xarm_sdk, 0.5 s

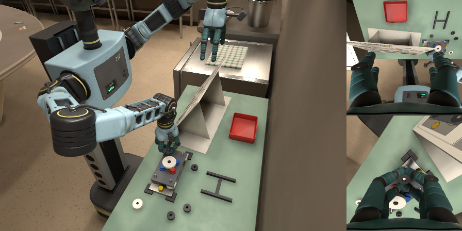R 386 -114 62, 0 0 -100, 71 71 0, 0, tips 19 -6 131, 19 8 132, -19 6 132, -19 -8 132. L 491 88 401, 0 0 -100, 0 -100 0, 112, tips 19 66 131, 19 -66 131, -19 -66 131, -19 66 131. Base. Camera 637 -611 729, -30 68 -67, 93 37 -5
right.set_servo_cartesian([386.3, -114.3, 61.7, 179.8, -0.1, 134.8])
right.set_gripper_position(0)
right.move_thumb(19.0, -5.7, 131.4)
right.move_index(18.6, 8.0, 131.7)
right.move_middle(-18.6, 6.1, 131.6)
right.move_ring(-18.6, -7.9, 131.8)
left.set_servo_cartesian([491.3, 88.3, 401.5, -180.0, 0.1, 0.0])
left.set_gripper_position(850)
left.move_thumb(18.6, 66.1, 131.0)
left.move_index(18.6, -66.1, 131.0)
left.move_middle(-18.6, -66.1, 131.0)
left.move_ring(-18.6, 66.1, 131.0)
base.move(0.0, 0.0, 0.0)

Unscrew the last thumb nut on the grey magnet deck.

right.set_servo_cartesian([386.0, -114.3, 61.5, 179.9, -0.1, 215.0])
right.move_thumb(19.0, 5.9, 124.8)
right.move_index(18.6, -10.7, 121.1)
right.move_middle(-18.6, -12.4, 121.1)
right.move_ring(-18.6, 11.8, 120.6)
left.set_servo_cartesian([491.2, 88.2, 401.5, -179.9, 0.0, 0.0])
base.move(-0.1, 0.0, 0.0)
